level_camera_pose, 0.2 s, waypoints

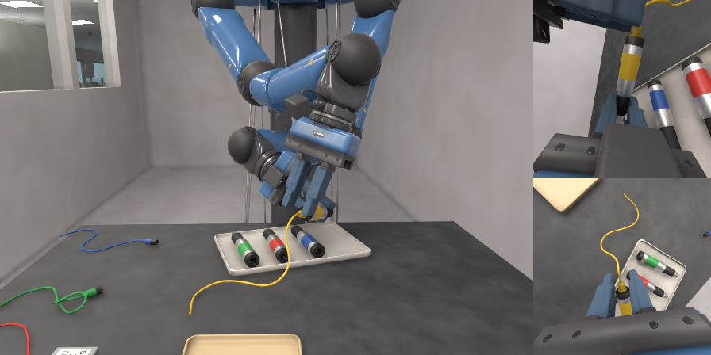R 49 182 576, -35 93 -9, -80 -24 55, 24. L 96 224 671, 63 41 -65, -51 86 5, 19. Camera 1158, 0 24 97, 100 1 0
R512546394465593491420476555024 L524556418563541435449586505019

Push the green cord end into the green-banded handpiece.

R505543392468594491421479557024 L524556418563541434449586504000
